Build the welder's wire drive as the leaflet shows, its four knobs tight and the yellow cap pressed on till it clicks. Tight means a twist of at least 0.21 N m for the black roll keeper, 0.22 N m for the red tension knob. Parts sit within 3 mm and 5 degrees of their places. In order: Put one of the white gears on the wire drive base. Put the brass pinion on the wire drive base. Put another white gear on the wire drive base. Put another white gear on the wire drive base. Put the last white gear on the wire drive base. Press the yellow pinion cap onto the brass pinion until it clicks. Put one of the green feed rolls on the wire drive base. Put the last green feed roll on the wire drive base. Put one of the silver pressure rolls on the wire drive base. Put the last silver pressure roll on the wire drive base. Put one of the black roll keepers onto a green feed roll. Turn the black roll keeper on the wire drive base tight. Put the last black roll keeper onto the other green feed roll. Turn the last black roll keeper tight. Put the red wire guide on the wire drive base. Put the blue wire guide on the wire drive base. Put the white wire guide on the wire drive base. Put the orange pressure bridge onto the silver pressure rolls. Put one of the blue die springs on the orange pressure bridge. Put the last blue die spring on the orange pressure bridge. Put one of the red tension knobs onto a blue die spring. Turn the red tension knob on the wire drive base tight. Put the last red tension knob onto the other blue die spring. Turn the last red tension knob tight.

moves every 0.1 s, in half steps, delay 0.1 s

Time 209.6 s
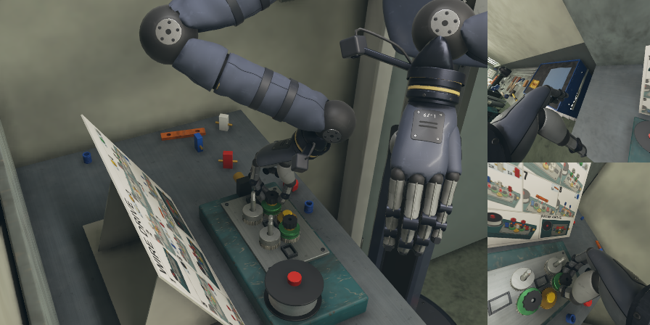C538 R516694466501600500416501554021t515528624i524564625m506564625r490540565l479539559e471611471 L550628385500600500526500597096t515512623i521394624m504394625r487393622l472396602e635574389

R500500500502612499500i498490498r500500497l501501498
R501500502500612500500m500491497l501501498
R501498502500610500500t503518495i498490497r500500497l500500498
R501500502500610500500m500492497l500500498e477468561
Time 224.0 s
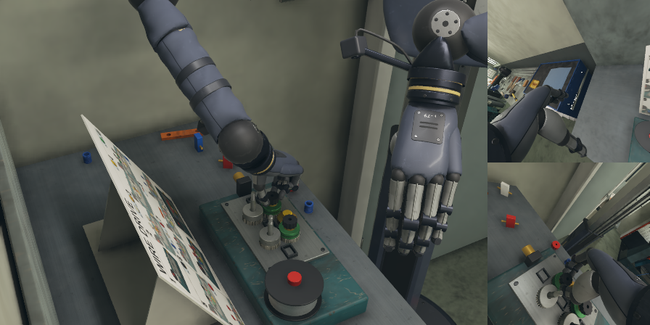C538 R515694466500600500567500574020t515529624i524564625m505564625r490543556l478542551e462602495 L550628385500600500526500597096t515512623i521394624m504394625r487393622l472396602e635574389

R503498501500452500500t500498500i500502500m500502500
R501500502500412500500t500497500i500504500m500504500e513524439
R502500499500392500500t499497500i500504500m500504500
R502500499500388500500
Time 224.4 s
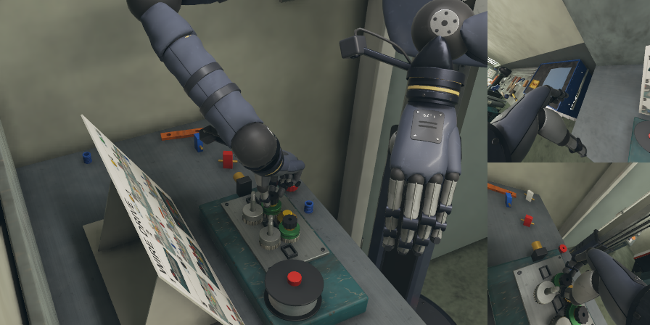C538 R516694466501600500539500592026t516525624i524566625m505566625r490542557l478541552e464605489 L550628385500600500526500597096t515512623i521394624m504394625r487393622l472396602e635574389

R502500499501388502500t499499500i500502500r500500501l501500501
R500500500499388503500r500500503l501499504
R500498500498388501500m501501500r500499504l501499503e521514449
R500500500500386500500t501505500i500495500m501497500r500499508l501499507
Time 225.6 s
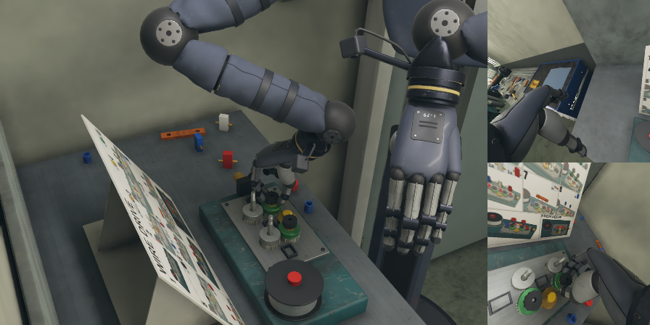C538 R516694466500600500416501555021t515528624i524564626m506565625r490541565l479539559e471612471 L550628385500600500526500597096t515512623i521394624m504394625r487393622l472396602e635574389

R501500502500610500500t503520494i498489497m500491497r500500497l501501498
R499498503500612500500l500500498
R499498503500612500500r500500497l500500498
R501500502500610500500r500500497l500500498e477468561
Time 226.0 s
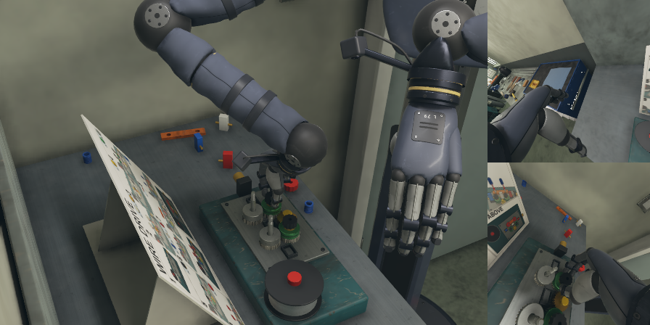C538 R516694466500600500483500599020t516529624i524564625m507564625r490540561l479540555e467610480 L550628385500600500526500597096t515512623i521394624m504394625r487393622l472396602e635574389

R501500502499610498500
R501500502499604498500t501515496i498492498m499494498l500500499
R501498502499564498500t500505499i499497499m500498499r500500501
R501498502499514498500t500499500i500501500m500501500l500500501
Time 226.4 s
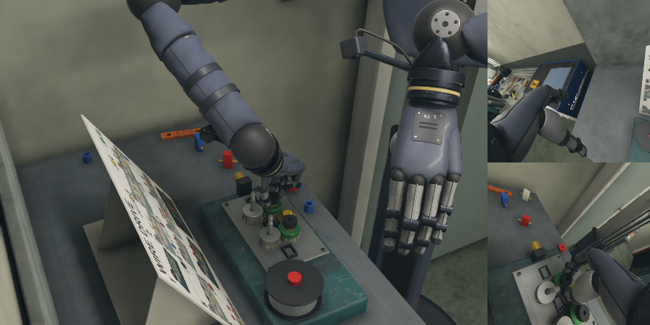C538 R516694466500600500559500581020t516529624i524564626m506564625r490540559l479540553e463603493 L550628385500600500526500597096t515512623i521394624m504394625r487393622l472396602e635574389

R501500502500454500500t500498500i500502500m501502500
R502500499500410500500t501497500i500503500m500503500
R502500499500392500500t500497500i500504500m500504500e517528429
R502500499500388500500
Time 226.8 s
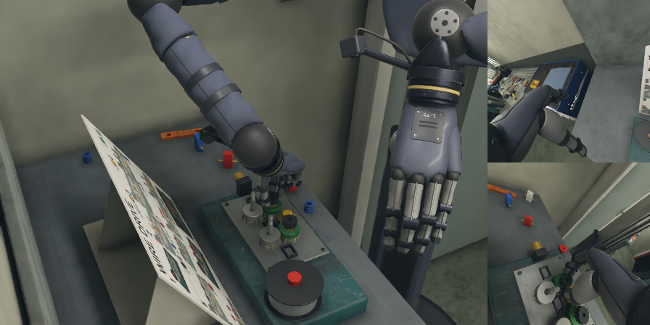C538 R516694466501600500540500592025t516525625i524566626m507566625r490540560l478540554e464605490 L550628385500600500526500597096t515512623i521394624m504394625r487393622l472396602e635574389

R500500500498386501500t500499500i500503500r500500502l500500501
R500500500498386501500l500500502
R500498500498386501500t500501500i500501500r500499503l500500503
R500498500501386502500t499505500i500494500m500496500r500500505l501499504e521508449
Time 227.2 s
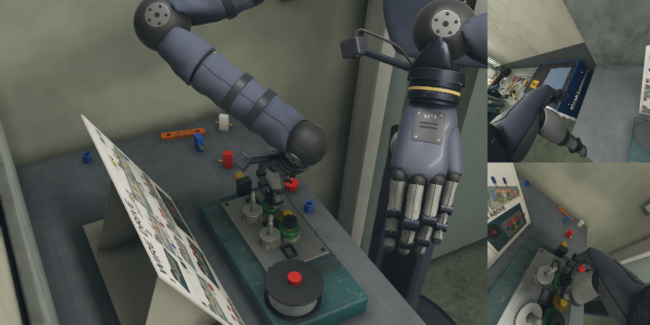C538 R516694466501600500460501592031t516523624i524570626m507569625r490540561l478540555e468610477 L550628385500600500526500597096t515512623i521394624m504394625r487393622l472396602e635574389

R502500499499386503500t499506500e521494438
R501500497498394501500i500494500m500495500
R500498500500434500500t500501500i500496500m500495500
R500498500501486502500t500504499i499496499m500499500
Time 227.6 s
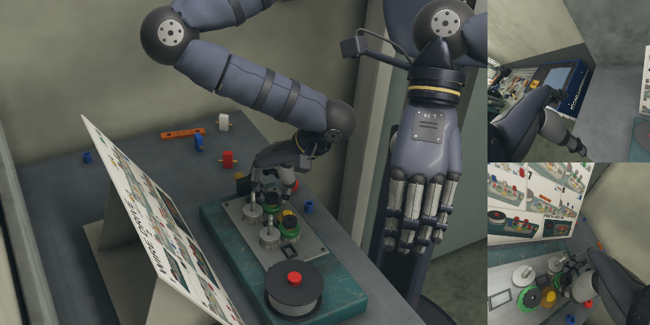C538 R516694466501600500406501535023t515527625i524565626m506565625r490540566l479539559e472610467 L550628385500600500526500597096t515512623i521394624m504394625r487393622l472396602e635574389

R500500500501544502500t501512497i499493498m500496498r500500498l500501498
R502500499500588500500t501520494i498490497m499493497r500500497l500500497
R500500500500608500500t502521493i498490496m499491496
R501500502500612500500t503521493i498489496m499490496r500500497l501500498
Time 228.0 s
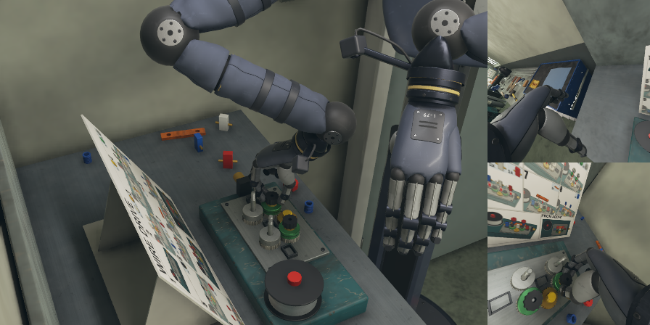C538 R516694466500600500416500555020t514529624i524564626m506564625r490540564l479539558e472611468 L550628385500600500526500597096t515512623i521394624m504394625r487393622l472396602e635574389

R501498502502612499500r500500497l501501498
R501498502501610497500t504520494i498488497l501501498
R501498502499610498500t503520494r500500497l500500498
R501498502500610500500
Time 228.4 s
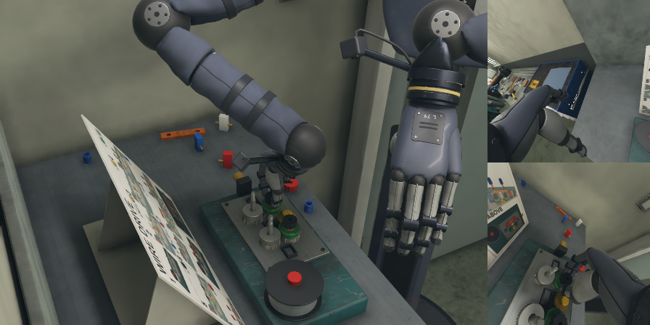C538 R516694465500600500483500599019t514529624i524564625m506564625r491540561l479540555e467608478 L550628385500600500526500597096t515512623i521394624m504394625r487393622l472396602e635574389

R501500502500610500500r500500497l500500498
R501498502500604500500
R501498502499566498500
Rr499501499l500501499
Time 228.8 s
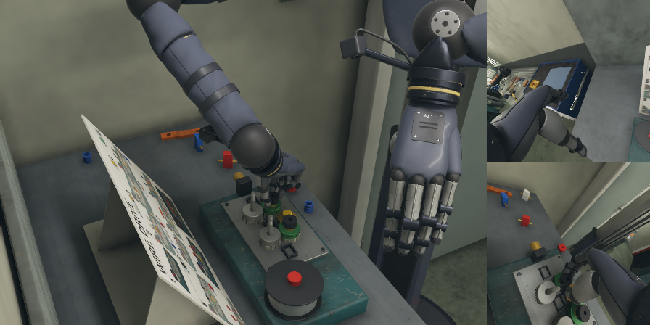C538 R516694466500600501559500580019t514529624i524563626m506563625r491540558l479540553e463603493 L550628385500600500526500597096t515512623i521394624m504394625r487393622l472396602e635574389

hold
hold
R502498499500498500500t502511497i499494498m500496498
R503498501500490500500t499500500i500499500m500500501r501499500l500499500
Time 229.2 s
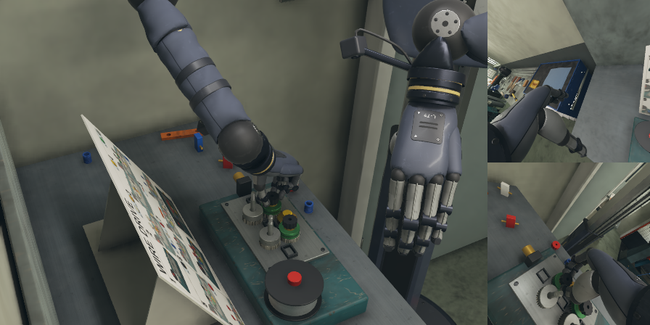C538 R515694466501600500567499574019t514529624i524563626m505563625r490541557l479541552e462602495 L550628385500600500526500597096t515512623i521394624m504394625r487393622l472396602e635574389

R503500501500452500500t500498500i500501500m500502500
R503500501500412500500t500498500i500503500m500503500e513524439
R502500499500392500500t500498500i500504500m500504500
R501500497500386500500t499497500i500506500m500504500r500500502l501500502
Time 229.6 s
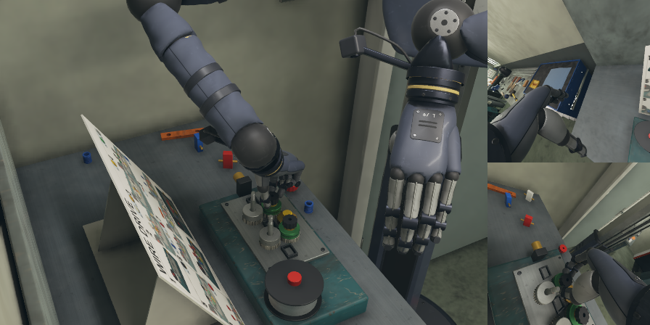C538 R516694466501600500540500592025t515525625i524564626m505565625r491540557l478540552e464605489 L550628385500600500526500597096t515512623i521394624m504394625r487393622l472396602e635574389

R500500500499386503500t500498500r499500503l501499503
R500498500499388503500t501499500m501501500r499500507
R501498502498388501500i500500499r499501505l500500505e523514448
R500500500500388500500t501507499i500493499m501496500r500501505l500500505
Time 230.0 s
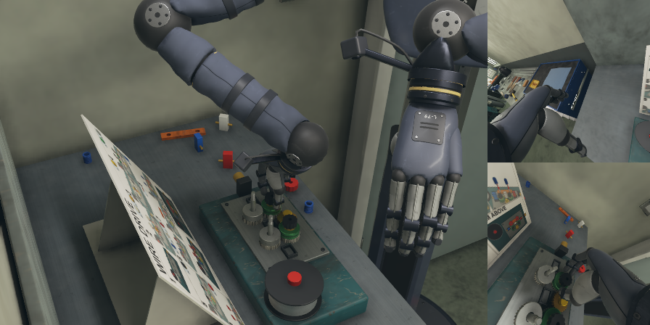C538 R516694466501600500460500592031t514523625i524570626m506569625r490540561l479539554e468610476 L550628385500600500526500597096t515512623i521394624m504394625r487393622l472396602e635574389

R499500498501388502500t500507500i500494500m500495500
R499500498499396503500m500495500
R501498502498434501500t500499500i500495500m500498500
R501500502500484500500t500507498i499496499m500497499
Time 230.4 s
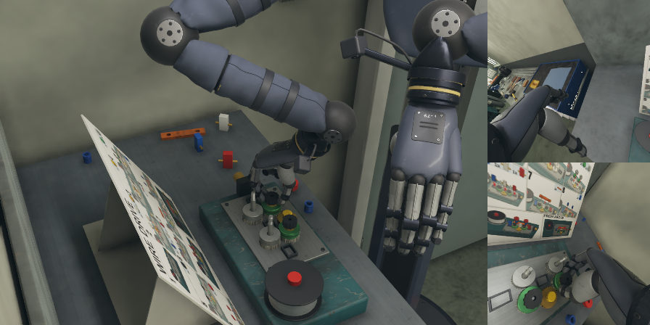C538 R516694466501600500406500535023t516527625i524565626m506566626r490540566l479539559e472611469 L550628385500600500526500597096t515512623i521394624m504394625r487393622l472396602e635574389

R501500502500544500500t500515496i499493498m500493497r500500497l500500498
R502500499500588500500t501521493i498491496m499491496l501500497
R500500500503608501500r500500497
R501500502502612499500t503520494i498490497m499490497r500500497l501501497
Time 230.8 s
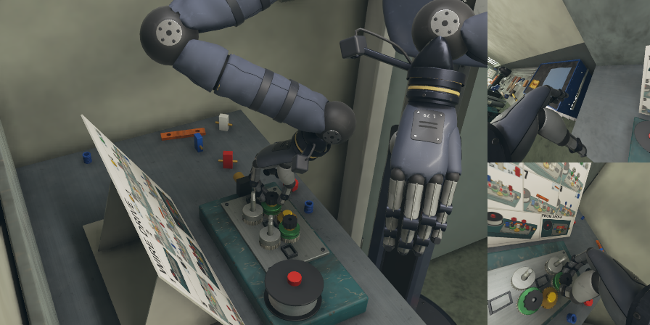C538 R516694466501600500416501555020t515529624i524564625m506565625r490541564l479539558e471612470 L550628385500600500526500597096t515512623i521394624m504394625r487393622l472396602e635574389

R501498502500612500500i498489497m500490496r500500497
R501498504500610500500r500500497l500500498
R501500502500610500500r500500497l500500498
R501500502499610498500e477468561
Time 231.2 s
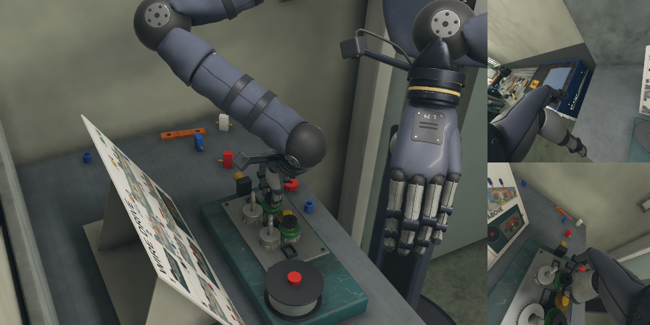C538 R516694466500600500483500599019t515529624i524563625m506564625r490540560l479540555e467609479 L550628385500600500526500597096t515512623i521394624m504394625r487393622l472396602e635574389

R501498502499610498500r500501497l500501498
R501498502499604498500t502516496i499493498m500493498r500501499
R501500502499564498500t500505499i500497499m500498499r500500501l500500501
R503500501500514500500t500499500i500501500m500501500
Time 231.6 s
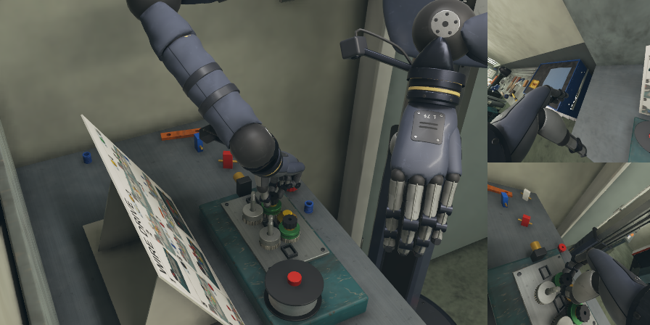C538 R515694466500600500559500581020t515529624i524563625m506564625r491541557l479540552e463603493 L550628385500600500526500597096t515512623i521394624m504394625r487393622l472396602e635574389

R503500501500454500500t501498500i500503500m500502500
R502500499500410500500t501497500i500504500m500503500
R502500499500390500500t500498500i500504500m500504500e518530431
R502500499500386500500
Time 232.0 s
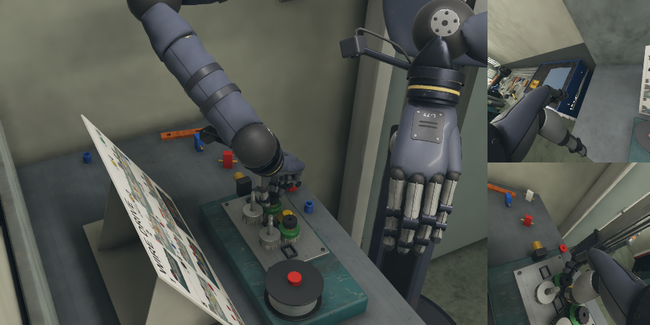C538 R516694466500600500540500592026t516525625i524566625m506566625r491541559l479540554e464605489 L550628385500600500526500597096t515512623i521394624m504394625r487393622l472396602e635574389

R500498500500386500500i500502500r500500502l500500502
R500498500501386502500
R500500500499386503500i499501500e523518448
R499500498498386501500t500506500i499496500m500496500r499500505l500499505
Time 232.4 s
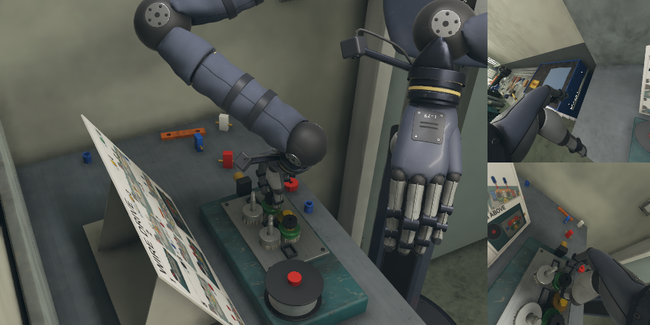C538 R516694466501600500460500592030t515524625i524569625m506569625r491541561l478540555e468611477 L550628385500600500526500597096t515512623i521394624m504394625r487393622l472396602e635574389

R499498498498386501500t500507500m500495500
R500498500501396502500i500495500m500495500
R501498502501434502500t499501499i500495500m500498500
R501500502500484500500t499508498i500497499m500497499l501500499
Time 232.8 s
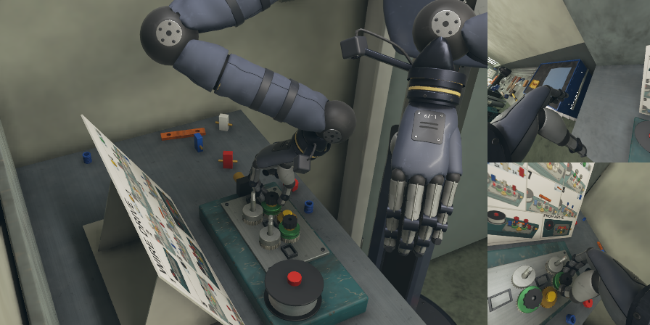C538 R516694466501600500406501535023t516527625i524566625m506566626r490540565l478539560e472612470 L550628385500600500526500597096t515512623i521394624m504394625r487393622l472396602e635574389

R500500500500542500500t500516495i499494498m500494497r500500497l501500497
R500500500501586502500t501523493i499491497m500491496
R501500502501608502500r500500497l501500497
R501500502500612500500m499491496r500500497l501501497
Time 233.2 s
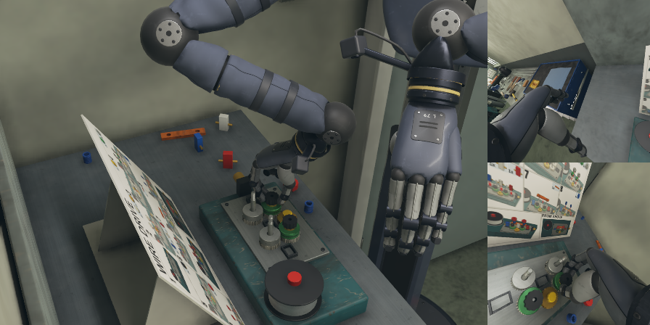C538 R516694466500600500416500554020t515529624i524564625m506565625r490540563l479539557e471612471 L550628385500600500526500597096t515512623i521394624m504394625r487393622l472396602e635574389

R499500503500612500500i498491497
R499498503499612498500t503520493r500500497l500500498e478476547
R501498502499612498500m500491497r500501497l500500498
R501500502501610497500
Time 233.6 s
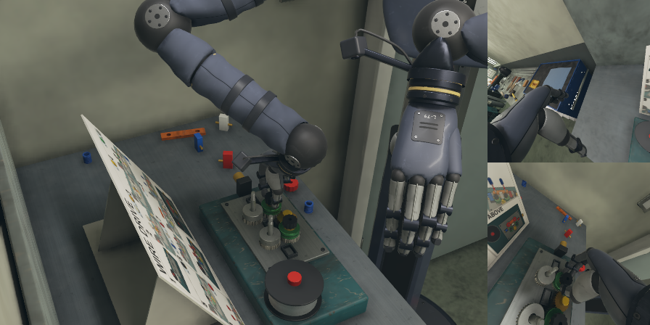C538 R516694465500600500483500599019t515530624i524564625m506564625r490540560l479540555e467610480 L550628385500600500526500597096t515512623i521394624m504394625r487393622l472396602e635574389

R501498504502610499500r500501497l500501498
R501498504500604500500
R501498502500566500500
Rt504521493r500501499l500501499
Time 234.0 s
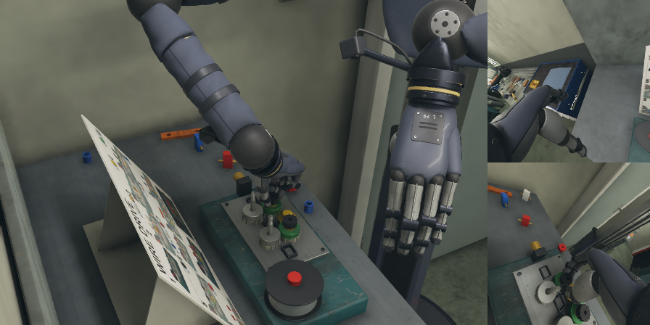C538 R515694465500600501559500581020t515530624i524564625m506564625r490541557l478540552e463604493 L550628385500600500526500597096t515512623i521394624m504394625r487393622l472396602e635574389

hold
hold
Rt503515495i499493498m500493497
R503500503497490499500t500505499i499498499m500498499
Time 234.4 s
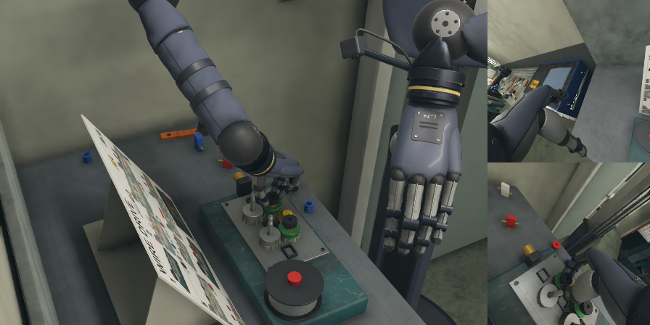C538 R515694465500600501567499574020t515530624i524564625m506564625r490542556l478541551e463603495 L550628385500600500526500597096t515512623i521394624m504394625r487393622l472396602e635574389

R503500503497452499500t499499500i500501500m500501500
R501498502500412500500t499498500i500502500m500503500e513524439
R500500500501392502500t500498499i500504500m500504500
R501500497501386502500t499499499m500504500
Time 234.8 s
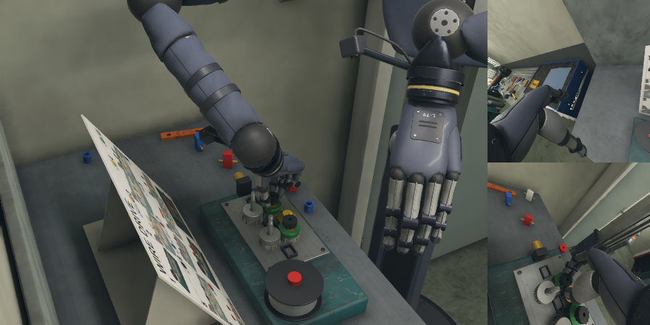C538 R515694466501600500540500592024t516526625i524565625m506565625r490542556l478541551e464605490 L550628385500600500526500597096t515512623i521394624m504394625r487393622l472396602e635574389

R502500499501386502500i500502500
R502498499500388500500
R501500502500388500500t500499500i500501500r500498503l500499501e521514449
R500500500498386501500t500503500i500498500m500496500r500498510l501498509
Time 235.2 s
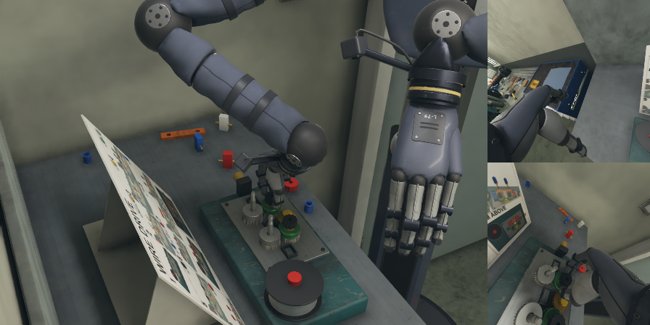C538 R516694466501600500460500592029t515525624i524568625m506569625r490542556l478541551e468611477 L550628385500600500526500597096t515512623i521394624m504394625r487393622l472396602e635574389

R501500497498386501500i500497500l501498508e518494443
R501498497499396503500m500496500
R499498498499436503500t500498500i500497500m500496500
R501500502500486500500i500496500m500501500
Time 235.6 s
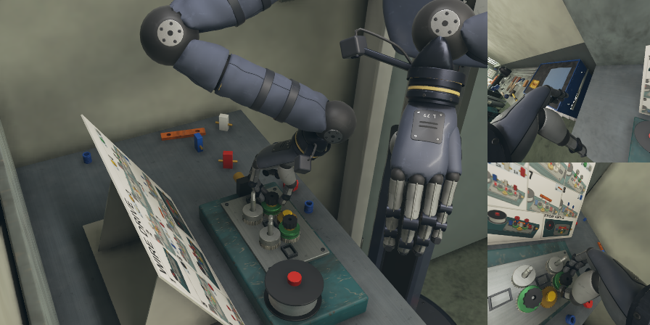C538 R516694466501600500406501534024t515527624i524566625m506566625r490540566l479539559e472611467 L550628385500600500526500597096t515512623i521394624m504394625r487393622l472396602e635574389

R501500502500544500500t500503500i499499500m500499499
R500500500500588500500t501511498i499497499m500496498r500500498l500500498
R500500500502608499500t502518496i498494498m500492497r500500497
R500500500502612499500t503519494i499492497m500491497l501500497
